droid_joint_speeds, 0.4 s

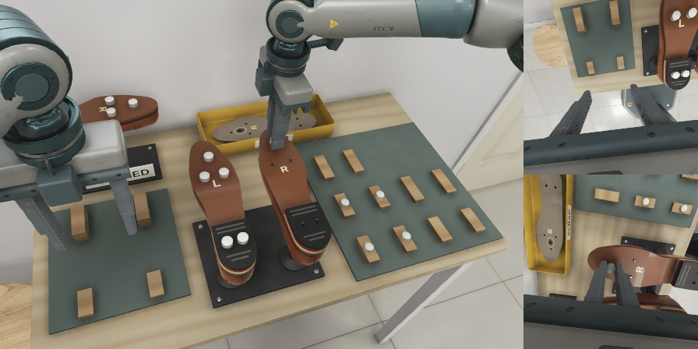R joints 117 -4 -109 76 -58 78 -29, 590 130 193, 0 0 -100, -98 -18 0, 17. L joints 139 77 -103 128 -60 110 -115, 362 414 276, 0 0 -100, 17 -99 0, 77. Torso joints 603. Base. Camera 77 268 736, 61 -14 -78, -14 -99 7

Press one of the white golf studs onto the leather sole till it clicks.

[-0.04, 0.00, -0.03, 0.04, -0.04, -0.05, 0.02, 1.00, 0.00, 0.00, 0.00, 0.00, 0.00, 0.00, 0.00, 0.40, 0.000, 0.000, 0.000, 0.000]
